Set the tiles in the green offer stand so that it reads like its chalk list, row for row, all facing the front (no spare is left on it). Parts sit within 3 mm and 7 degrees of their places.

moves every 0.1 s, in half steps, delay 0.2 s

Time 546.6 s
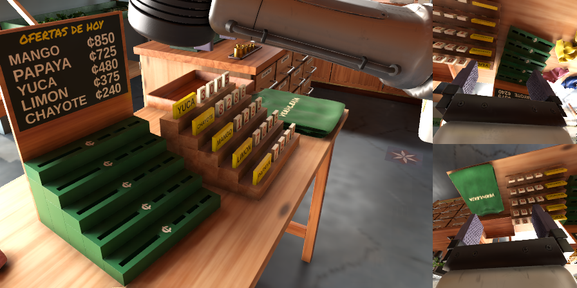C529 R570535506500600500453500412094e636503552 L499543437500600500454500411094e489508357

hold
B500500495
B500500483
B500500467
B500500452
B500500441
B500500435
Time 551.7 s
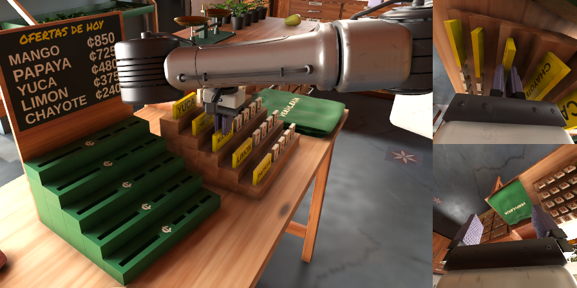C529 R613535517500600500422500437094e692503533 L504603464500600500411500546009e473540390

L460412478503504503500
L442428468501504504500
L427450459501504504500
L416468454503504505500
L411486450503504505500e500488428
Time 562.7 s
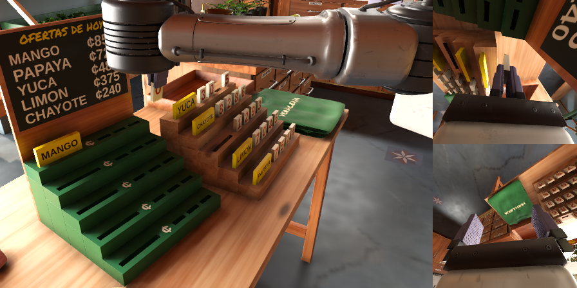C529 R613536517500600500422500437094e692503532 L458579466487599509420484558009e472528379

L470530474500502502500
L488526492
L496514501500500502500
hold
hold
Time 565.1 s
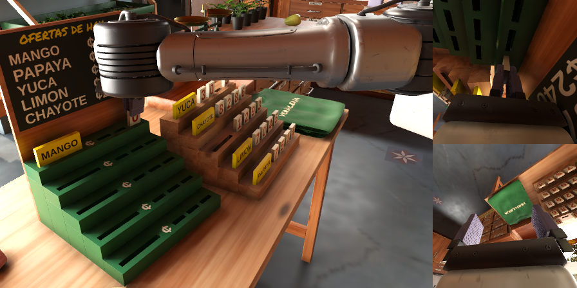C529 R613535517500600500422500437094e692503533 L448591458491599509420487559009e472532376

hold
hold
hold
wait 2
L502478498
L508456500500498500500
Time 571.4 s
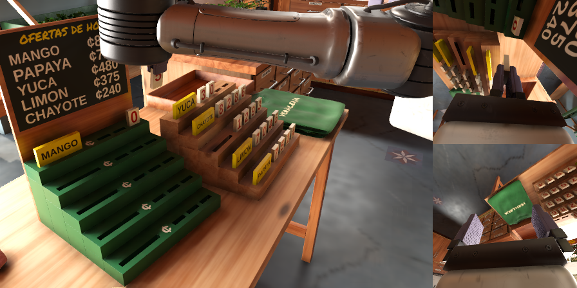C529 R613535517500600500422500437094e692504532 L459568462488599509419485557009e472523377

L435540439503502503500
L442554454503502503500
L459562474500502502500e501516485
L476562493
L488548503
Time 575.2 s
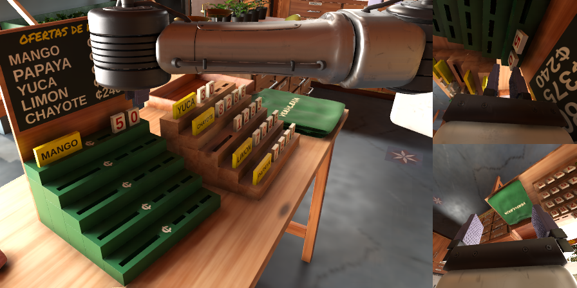C529 R613535517500600500422500437094e692503533 L456580457492600506417490555022e472527375

Re500498498 L577500569497494497500e506496572
L575506567497494497500e509500578
Re500508502 L575506569497496495500e511502577
L576504571499496496500e518500578
L575504569499496496500
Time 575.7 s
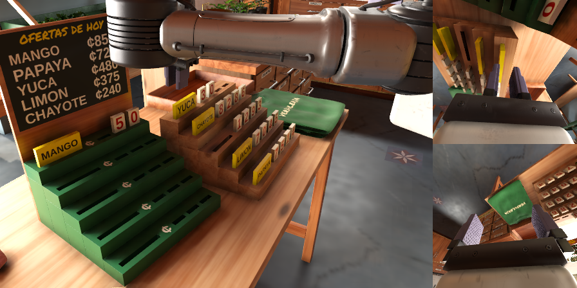C529 R613535517500600500422500437094e692503533 L478578475496600502414495551022e474526395

L575500569499496496500
L574506571498496498500
L572512574498498498500
L566518575500498498500e543504582
L559522571
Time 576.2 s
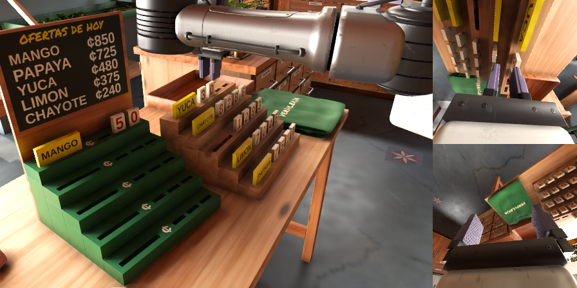C529 R613535517500600500422500437094e692504533 L498580495499600500412499548022e482528418

L549522563500498500500
L540522550
L525522529
L511522512
L500514502
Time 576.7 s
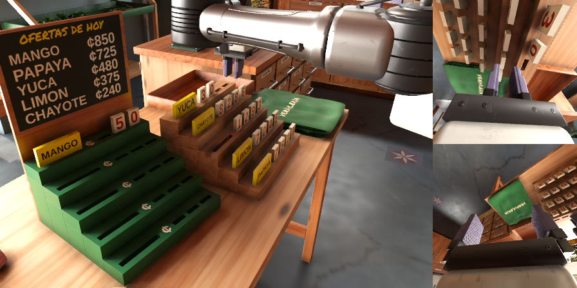C529 R613535517500600500422500437094e692504533 L512586512500600500411500546022e492531434

hold
hold
hold
L500522498
L500546498502500498500
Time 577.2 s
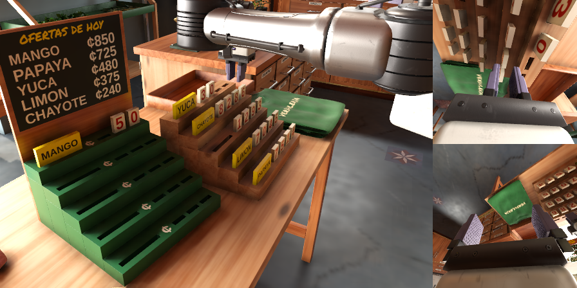C529 R613535517500600500422500437094e692504533 L513588513500600500411500546022e492532434

L500552498
L500544500500500500478
L500528502
L500514500
hold
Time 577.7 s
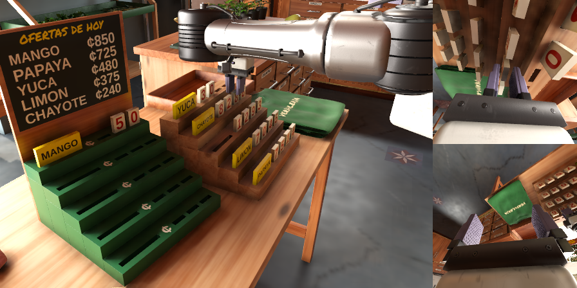C529 R613535517500600500422500437094e692504533 L513599512500600500411500546022e493539434

L500502500
hold
hold
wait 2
L500478500e498484500
L500450498e493466495
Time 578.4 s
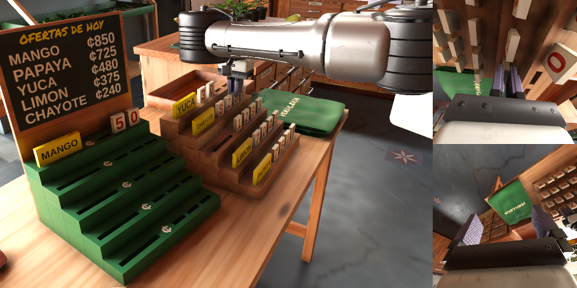C529 R613535517500600500422500437094e692504533 L513600512500600500411500546009e493539434

L490422494502502502500e485454487
L481412482503504503500e478450476
L464418461501506506500
L446438444501506506500
L435460431503504503500
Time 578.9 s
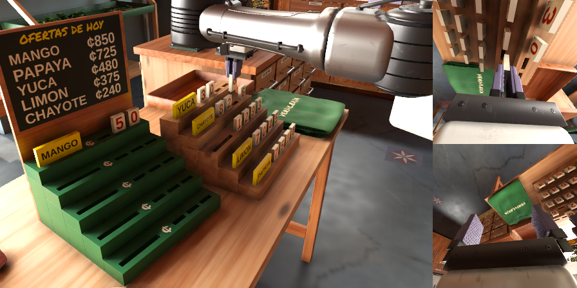C529 R613535517500600500422500437094e692504533 L509581508497600502413497549009e488527428

L431472423503504503500
L431482421501504504500e459486411
L431488421501504504500e466488411
L431494421501504504500e472490412
L432498419501504504500
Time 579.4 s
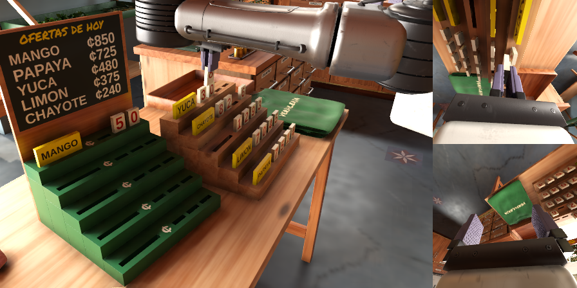C529 R613535517500600500422500437094e692503533 L490573487494600505415492552009e477523405

L434498417503504503500
L434502419503504503500
L434508419
L434510419501502504500
L432510419501504504500e501500414
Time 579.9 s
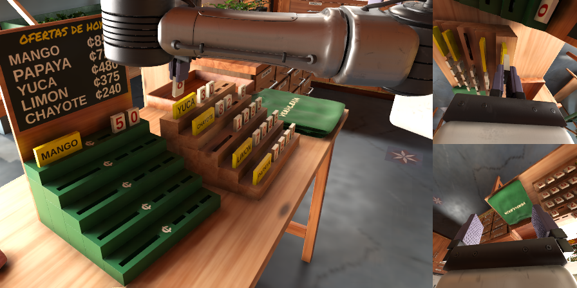C529 R613535517500600500422500437094e692504533 L472573465491599507417488555009e472524380

L429510422501504504500
L422506427503502503500
L419508434503502503500
L414514446501504504500
L413522460501504504500
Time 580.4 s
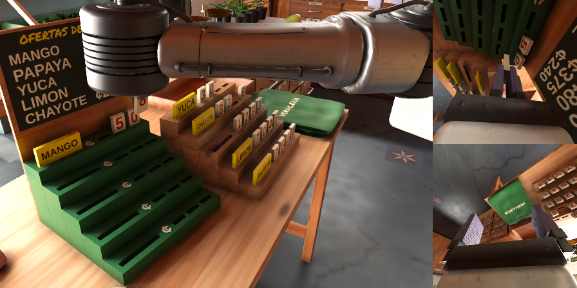C529 R613535517500600500422500437094e692504533 L452576444488599510419485557009e473526359

L430534481
L451546501501502504500e497508515
L473542508
L491530506
L498516502
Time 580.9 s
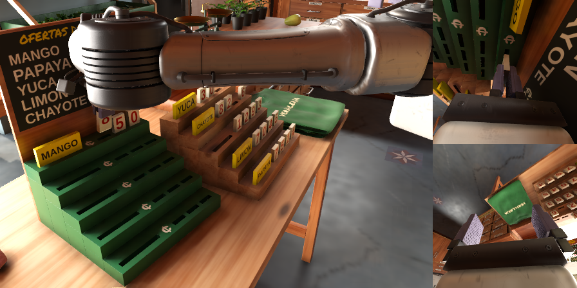C529 R613535517500600500422500437094e692504533 L435585439486598511421482559009e473529359

hold
hold
hold
L500502500
L500504500502500498500
L500508502
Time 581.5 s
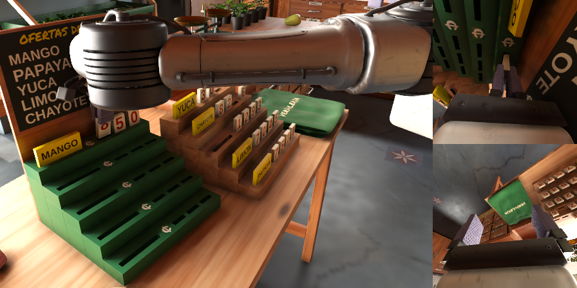C529 R613535517500600500422500437094e692504533 L435587439485598511421482559009e473530360

L498508502502500498500
L498508502500500498500
L498510502497500497500
L498510502497500495500
L498510502
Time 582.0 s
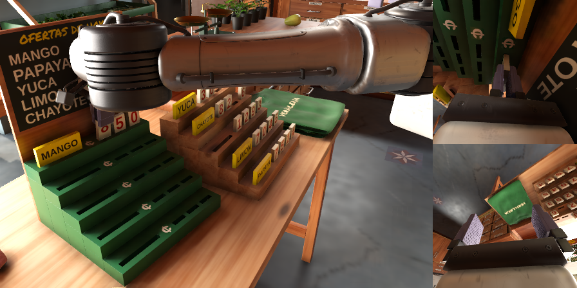C529 R613535517500600500422500437094e692504533 L434590440488599510421484559009e473531361

L500508502499500496500
hold
L500502502
L500502502500500500500
hold
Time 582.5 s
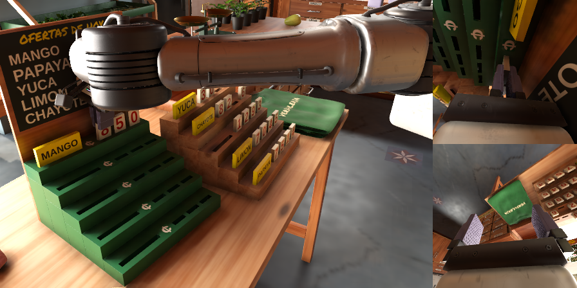C529 R613535517500600500422500437094e692504533 L434591440491599509420487559009e473531363

L500500502500500500513
hold
hold
hold
hold
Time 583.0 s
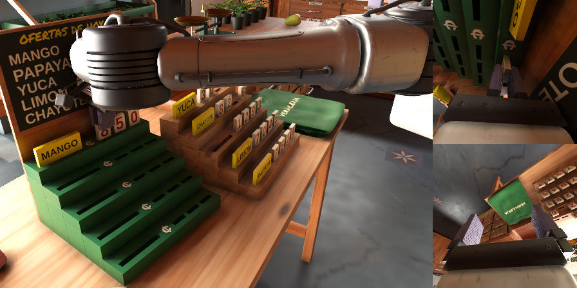C529 R613535517500600500422500437094e692504533 L434591440490599509420487559022e472531363

hold
hold
hold
hold
hold
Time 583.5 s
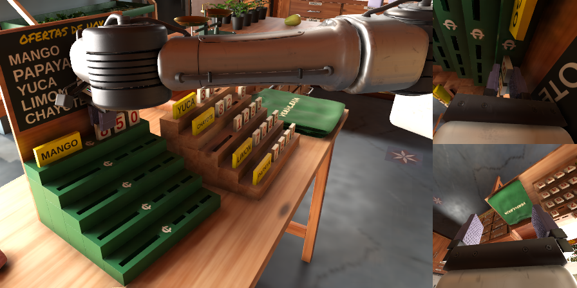C529 R613535517500600500422500437094e692504533 L434591440491599509420487559022e472531363

hold
hold
hold
hold
hold
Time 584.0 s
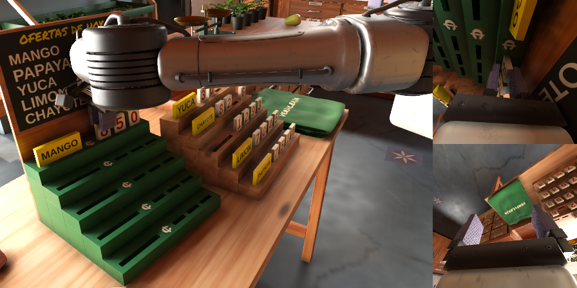C529 R613535517500600500422500437094e692504533 L434591440491599509420487559022e473531363

hold
hold
hold
hold
L503478497
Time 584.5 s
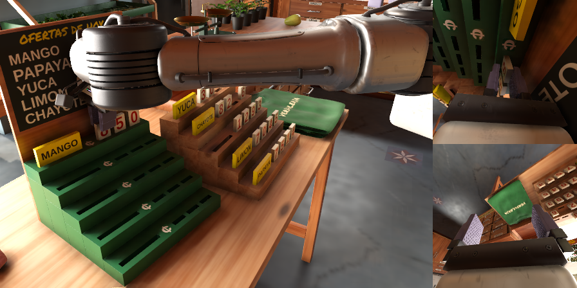C529 R613535517500600500422500437094e692504533 L434591440491599509420487559022e472531363

L515458495500498500500
L549464497498496498500
L582484500497494497500
L601498502497494495500
L604504499497494495500e501494485
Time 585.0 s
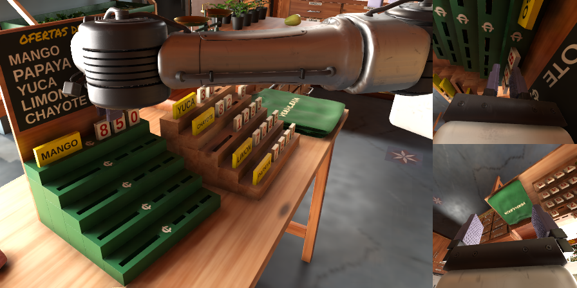C529 R613535517500600500422500437094e692504533 L444584440491599507419489557022e473529359

L605512501497494495500e501496494
L603520503497494495500e498500502
L602528508497496497500
L601530510497496497500
L599532512497494495500
